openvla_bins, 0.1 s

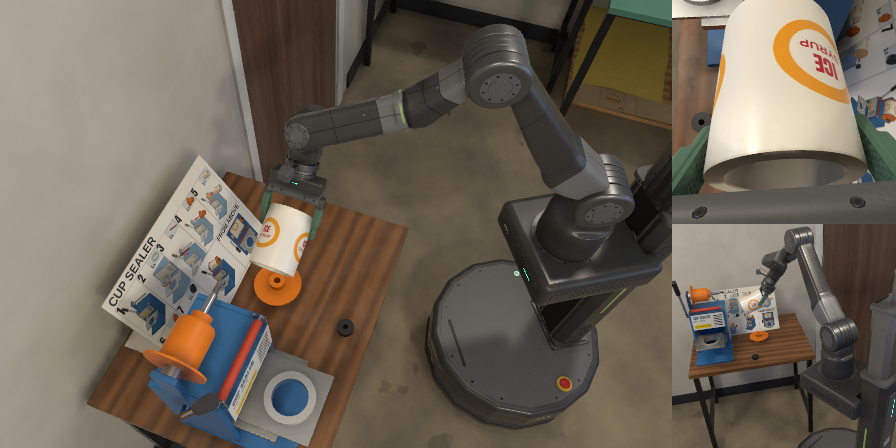R -103 3 1186, -25 88 40, -94 -32 12, 100. Base. Camera 1296, 1 -54 -84

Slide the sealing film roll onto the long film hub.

114 129 115 114 113 135 208 128 128 128
